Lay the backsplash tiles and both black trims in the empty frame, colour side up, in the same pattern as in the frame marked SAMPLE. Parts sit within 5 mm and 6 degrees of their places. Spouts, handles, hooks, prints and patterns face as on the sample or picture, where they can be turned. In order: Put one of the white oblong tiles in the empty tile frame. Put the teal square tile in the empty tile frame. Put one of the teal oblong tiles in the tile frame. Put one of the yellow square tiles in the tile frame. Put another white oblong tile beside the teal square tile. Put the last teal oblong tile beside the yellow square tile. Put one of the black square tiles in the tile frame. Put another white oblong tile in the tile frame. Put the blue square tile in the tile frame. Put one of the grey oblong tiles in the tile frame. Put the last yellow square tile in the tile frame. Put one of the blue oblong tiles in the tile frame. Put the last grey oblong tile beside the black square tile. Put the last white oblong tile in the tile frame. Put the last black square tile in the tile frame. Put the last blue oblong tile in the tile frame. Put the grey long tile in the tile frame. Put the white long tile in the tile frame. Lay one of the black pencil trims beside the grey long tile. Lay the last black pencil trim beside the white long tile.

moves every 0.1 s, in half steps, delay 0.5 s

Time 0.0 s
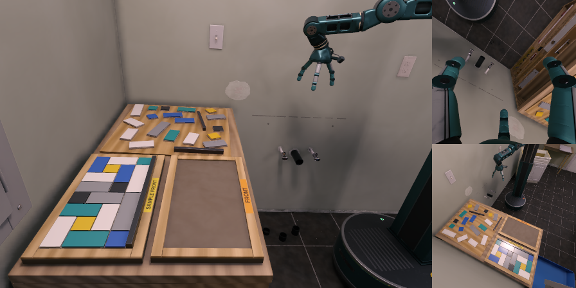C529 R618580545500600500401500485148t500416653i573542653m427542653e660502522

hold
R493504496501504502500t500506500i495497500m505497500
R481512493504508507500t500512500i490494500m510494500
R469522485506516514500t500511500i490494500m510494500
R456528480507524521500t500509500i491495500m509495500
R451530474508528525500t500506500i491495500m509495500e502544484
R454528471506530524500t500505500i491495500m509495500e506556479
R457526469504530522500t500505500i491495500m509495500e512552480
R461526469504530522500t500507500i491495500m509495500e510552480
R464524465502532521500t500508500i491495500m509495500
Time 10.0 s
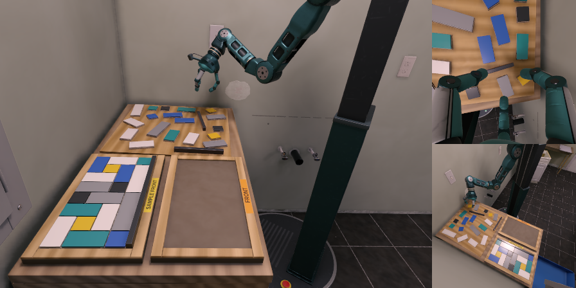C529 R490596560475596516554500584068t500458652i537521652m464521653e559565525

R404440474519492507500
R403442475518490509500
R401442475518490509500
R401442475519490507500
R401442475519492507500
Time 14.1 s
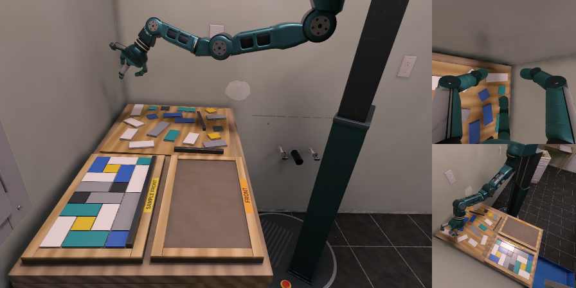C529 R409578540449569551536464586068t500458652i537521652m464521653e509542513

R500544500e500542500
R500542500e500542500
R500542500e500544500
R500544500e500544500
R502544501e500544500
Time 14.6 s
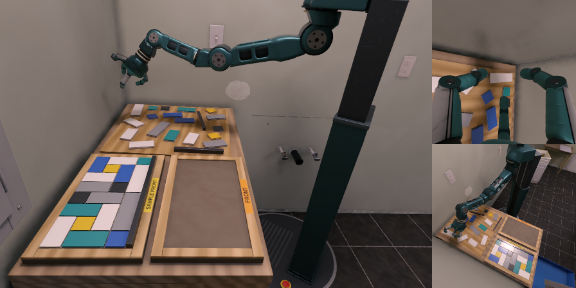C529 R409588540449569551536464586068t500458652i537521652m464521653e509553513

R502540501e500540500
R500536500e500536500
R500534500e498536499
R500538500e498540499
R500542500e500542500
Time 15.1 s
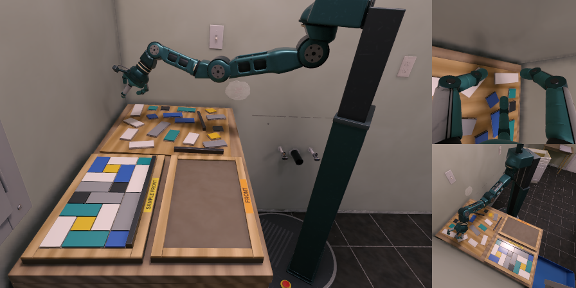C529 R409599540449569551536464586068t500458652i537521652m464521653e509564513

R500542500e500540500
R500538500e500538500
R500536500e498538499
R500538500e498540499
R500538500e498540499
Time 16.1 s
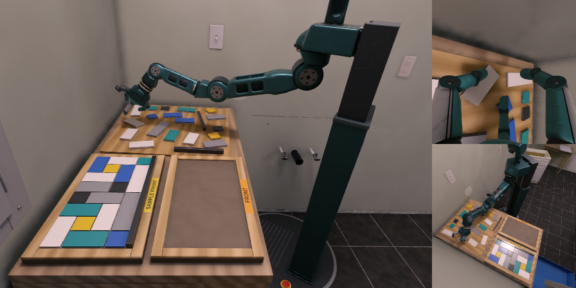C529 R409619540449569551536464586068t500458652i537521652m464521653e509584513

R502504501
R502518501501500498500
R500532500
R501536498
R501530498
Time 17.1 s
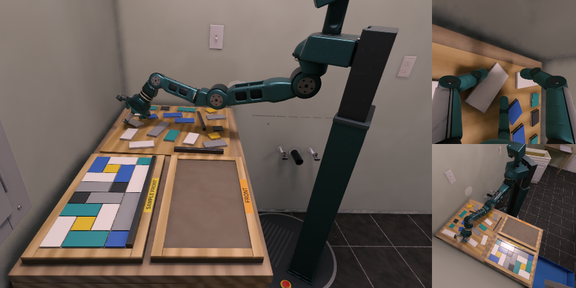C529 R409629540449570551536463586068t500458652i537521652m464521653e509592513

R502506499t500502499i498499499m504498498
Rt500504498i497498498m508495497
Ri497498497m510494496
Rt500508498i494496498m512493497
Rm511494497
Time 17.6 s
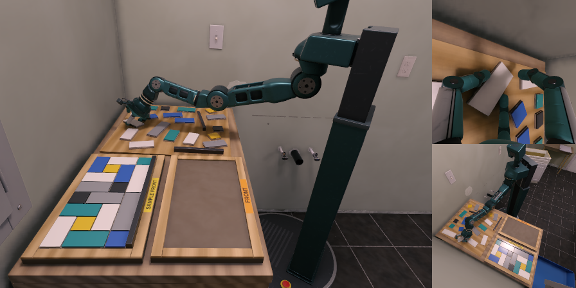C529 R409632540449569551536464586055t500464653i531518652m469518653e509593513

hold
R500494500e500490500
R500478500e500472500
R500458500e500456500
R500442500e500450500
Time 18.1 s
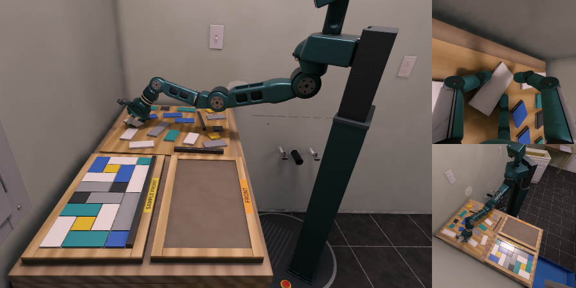C529 R409633539449569551536464586048t500465652i524514650m470517652e509594513

R502442501e500452500
R500450500e500454500
R500466500e500458500
hold
hold
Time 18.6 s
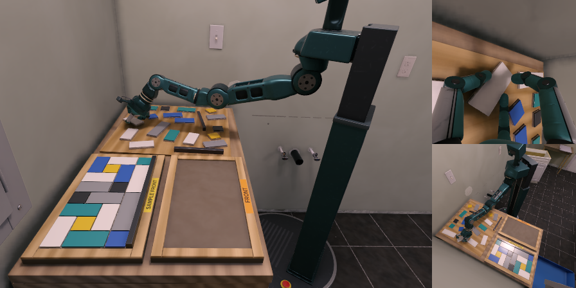C529 R409629539449570551536464586046t500465652i521512649m471517652e509589513

hold
hold
R500496500
R501496496
R498498479501492498500
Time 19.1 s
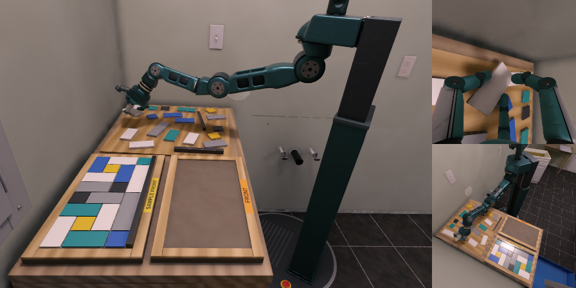C529 R409618539449569551536464586046t500465652i521512649m471517652e509578513

R494500453501484496500
R490500423502476494500
R488500399504468495500
R491500388504464495500
R496500387504464495500
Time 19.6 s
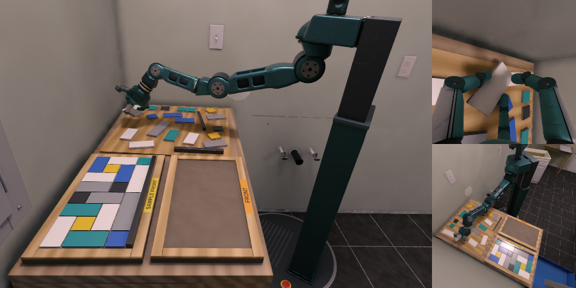C529 R409618539449569551536464586046t500465652i521512649m471517652e509579513

R500500386502464494500
R502500388502464494500
R506498388504462495500
R510496389503462497500
R514498390501464496500
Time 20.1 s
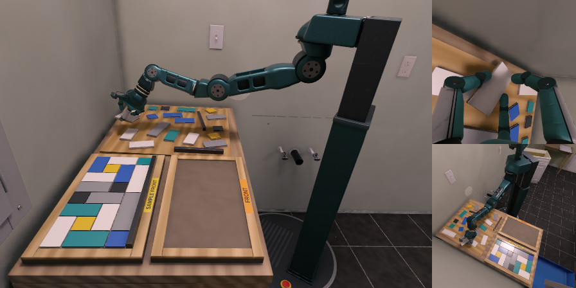C529 R407619519442571540515460591046t500465652i521512649m471517652e508579505

R518498391501464496500
R522498390501464496500
R526498391501462496500
R530498392501462498500
R533496393501462498500
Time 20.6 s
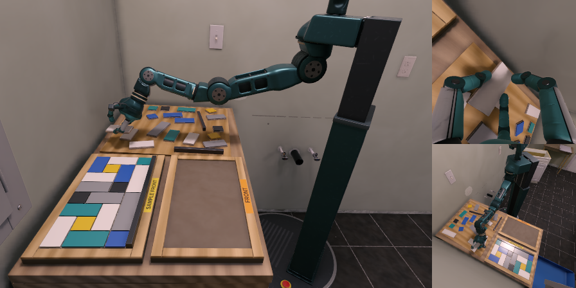C529 R408618489435572522483458589045t500465652i521512649m471517652e508580495

R538498392499462498500
R541498397499464498500
R545500398499464498500
R548500399499462498500
R552500400499462498500
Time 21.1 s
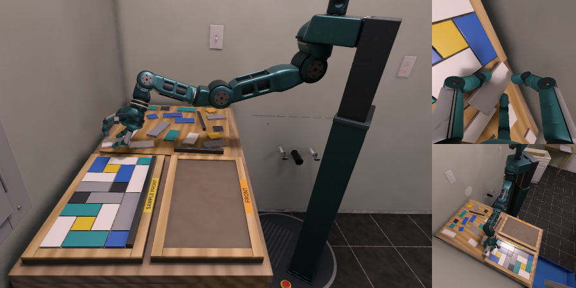C529 R414618461433574501454457578045t500465652i521512649m471517652e509579484

R556498403498462499500
R559500406496462499500
R563500407496462499500
R566502410497462497500
R569500413496462499500
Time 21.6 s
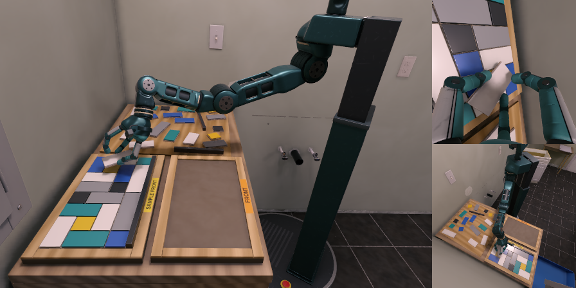C529 R425618433438575479431459559045t500465652i521512649m471517652e511580474

R571500416496462499500
R574502419496462499500
R577500422494462498500
R583502425494462498500
R586502428495462496500
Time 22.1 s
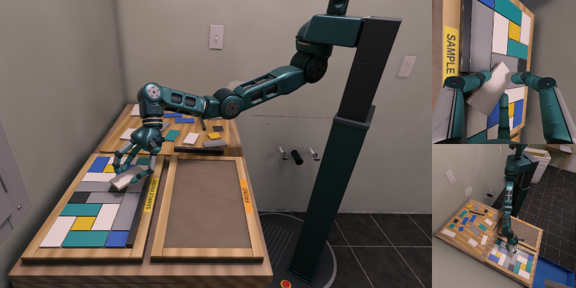C529 R442618409449575458414461533045t500465652i521512649m471517652e515581465

R587504431493462496500
R588510435492462498500
R589516441492462498500
R573520454494470498500
R552520469497478497500
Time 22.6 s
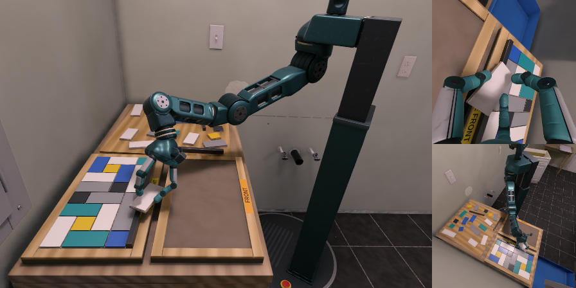C529 R462619388467573440408462505045t500465652i521512649m471517652e520582456

R527512485498488499500
R509502496
hold
hold
R499508502501502498500
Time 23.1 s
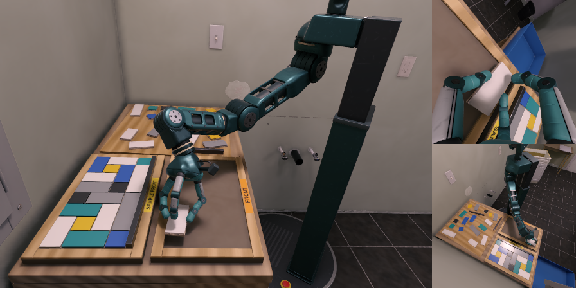C529 R484622372490570429410464477045t500465652i521512649m471517652e526584449

R501516502
R501522502
R499520502
R500518500
R501512498t500507498m507495498
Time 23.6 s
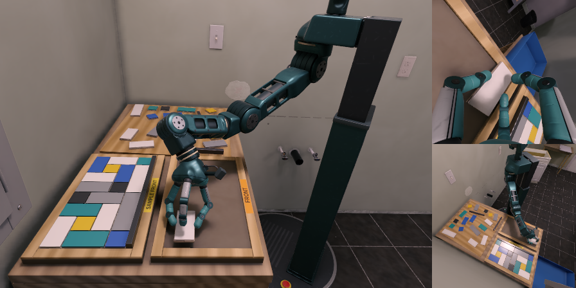C529 R488624370493569428411464473045t500465652i521512649m471517652e527584448

R501506496t500502499m503498499
Rt500499500m499500500
R500500500t500499500i501501500m499501500
Rt500498500i502501500m499501500
Rt500498500i503502500m498501500
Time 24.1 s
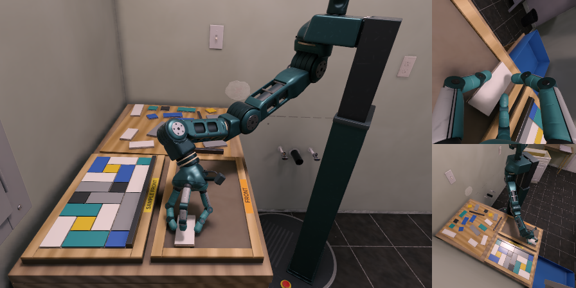C529 R488628370494570428410464474045t500465652i521512649m471517652e528585448

Rt500496500i507504501m496502500
Rt500495500i509505502
Rt500495500i509505502m498501500
hold
Rt500496500i504502501
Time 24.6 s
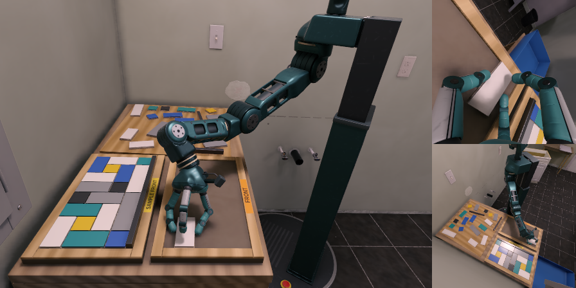C529 R488629370493570428410464474050t500463653i522513649m469518653e528585448

R500500500
R500498500
Rt500497501
R501498498t500498501
Rt500499501
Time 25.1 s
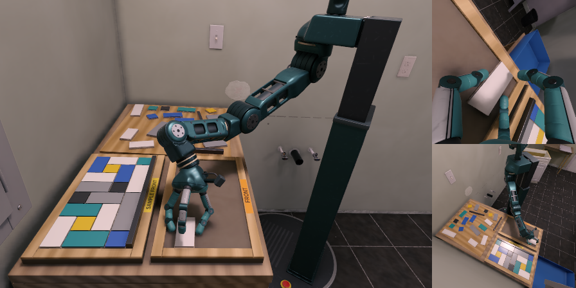C529 R488629370493570428410464474063t500459652i533519652m465520653e527585448

Rt500500501
R500500500
R501498502499500510500t500501500
R503494503499500518500
R505492504498500524500t500502499
R501492502498500524500
R489496501500500516500t500502500
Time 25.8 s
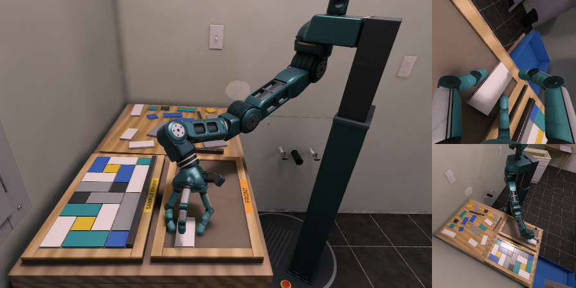C529 R488629370494570429410465474065t500457653i534519652m465520653e527584447

R480498499
R473500499
R473500501
R477502500t500502500
R485502500
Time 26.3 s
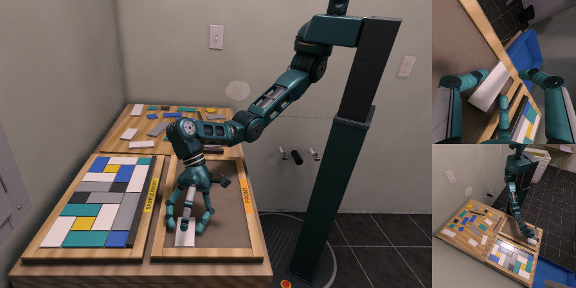C529 R488627370483567428417451474063t500459652i534519652m465520653e532594449

hold
Rt500501499
R500500500
hold
R500498500
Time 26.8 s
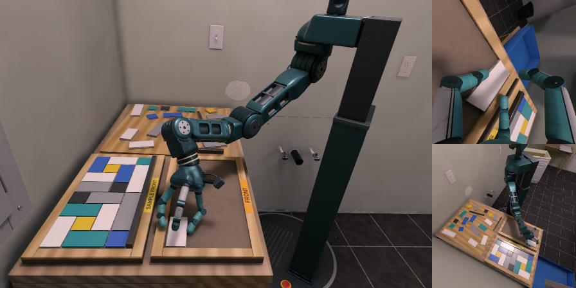C529 R483627370482567428418449474063t500460653i534519652m465520653e529589448

R502490501
R506482502
R506470500t500500501
R504464501500502500500t500497501i503502501m498501500
R489466516498510499500i503502500
R475478537497520497500t500497500
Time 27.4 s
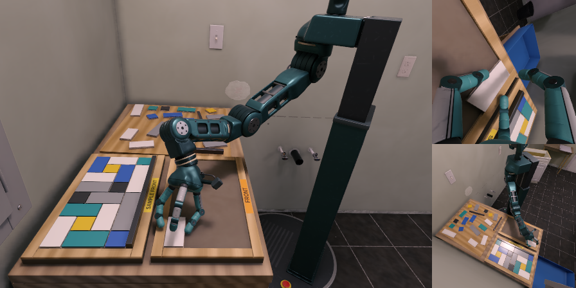C529 R482627370482567428418449474062t500461652i534519652m465520653e529588448

R457488557493530494500
R449492567491536493500
R447496573492540492500
R449496573492540492500
R450498576490540491500
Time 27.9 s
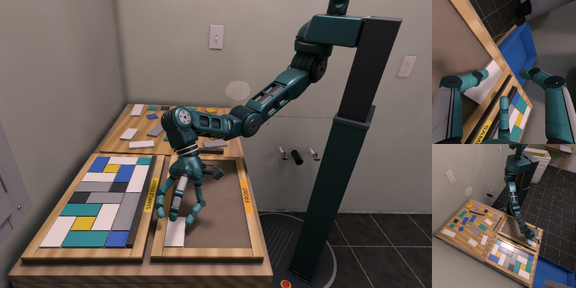C529 R482620371480566428417449476065t500459653i535520653m464521653e529589449

R450498576489540493500
R452498578489540493500
R454496579490540491500
R455498581490538491500
R455496581490538491500
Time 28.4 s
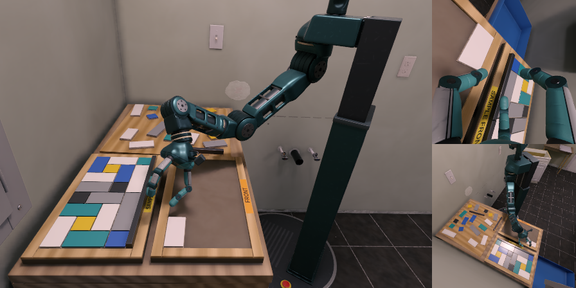C529 R469618387462564433411454506068t500458653i537521652m464521653e527598459

R457498582488538491500
R459496582488538491500
R460500586488540491500
R462496587488538492500
R464498586486538492500
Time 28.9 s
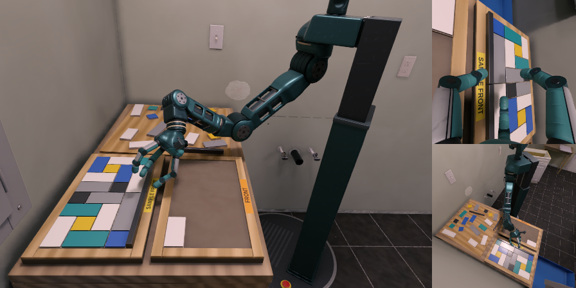C529 R455618410444562445418464544068t500458653i537521652m464521653e527604470

R464498586486538490500
R466498586484538489500
R467496589484536491500
R469498589484536491500
R471498590484538491500
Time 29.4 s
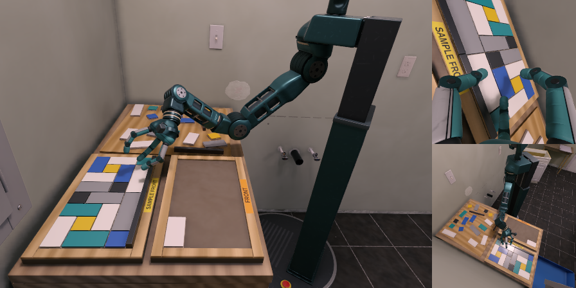C529 R444617432433562460435477572068t500458653i537521652m464521653e527608481

R473498590484538491500
R473498590484536491500
R475496591481536493500
R477496591481536493500
R479498592481536493500
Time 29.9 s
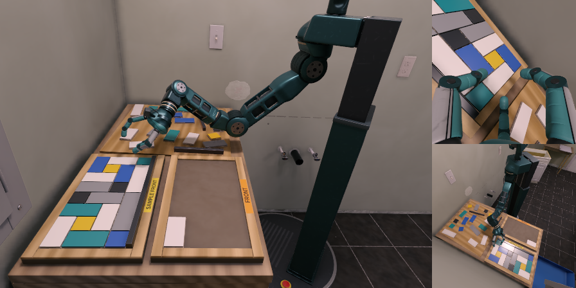C529 R435616454428564474461494592068t500458653i537521652m464521653e527610490

R479498592479536492500
R481498590479534494500
R483498593479534494500
R485500591478534496500
R487500592478536496500
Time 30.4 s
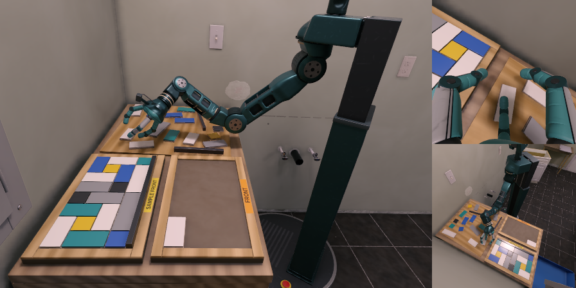C529 R429616475427566486489509599068t500458653i537521652m464521653e527611499

R487500592478536496500
R487498592478534496500
R490500590478534498500
R492502591477534500500
R494502592475534499500
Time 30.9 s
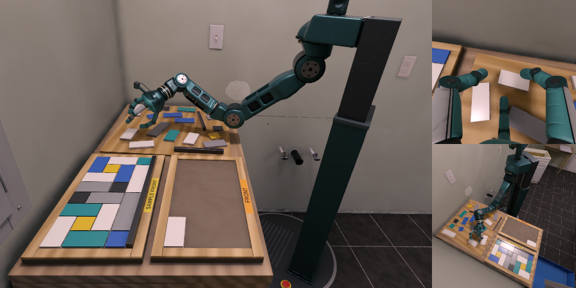C529 R423615502428569496523530593068t500458653i537521652m464521653e527610508

R495502592475532499500
R495502592475532499500
R498504591477534502500
R500504591476534504500
R500504589476532504500
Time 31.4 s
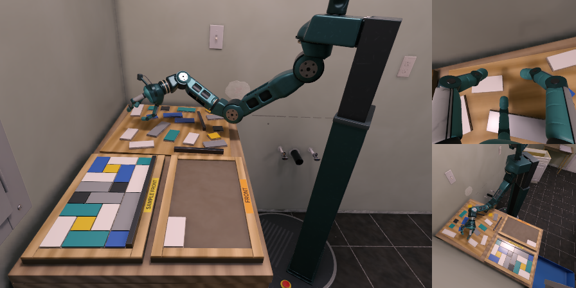C529 R420616525430571503550546573068t500458653i537521652m464521653e527608517

R500504589474532503500
R502506590474532505500
R504508592476532506500
R504512590478532506500
R507518589477532508500
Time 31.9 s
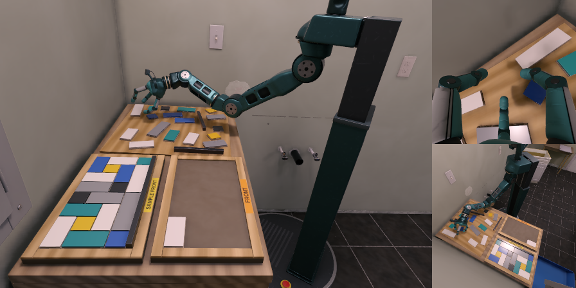C529 R419617549431572507567560544068t500458653i537521652m464521653e528605525

R508524585477532508500
R507528572479526507500
R504528553486520506500
R503520528
R502508509
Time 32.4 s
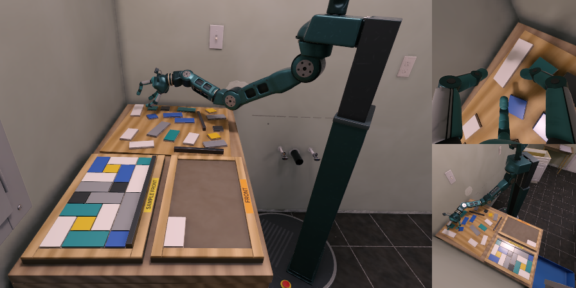C529 R419619572431571510572569510068t500458653i537521652m464521653e528599534

R500498500500500500500
hold
hold
R502516501
R504530501
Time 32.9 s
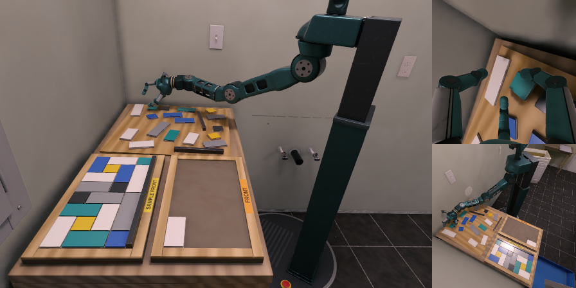C529 R420625586429569513568572488068t500458653i537521652m464521653e528594539

R504536501
R502528501
R500520500
R500512500t500503500i498499500m503498500
R500506500t500509500i493496500m508496500
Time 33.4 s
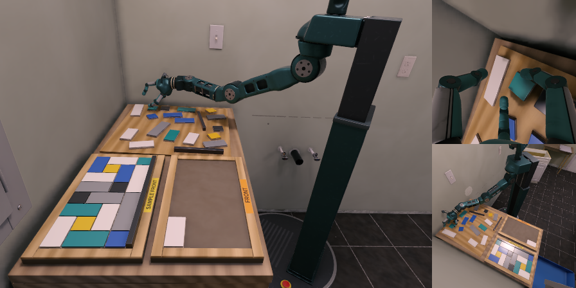C529 R421627586429569512568572488068t500458653i537521652m464521653e528594540

R502506499t500512500i490494500m511494500
Rt500511500i490494500m506497500
R502504499t500506500i501500500m500500499
Rt500501499i497498499m505497498
Rt500503498i493496497m509495497
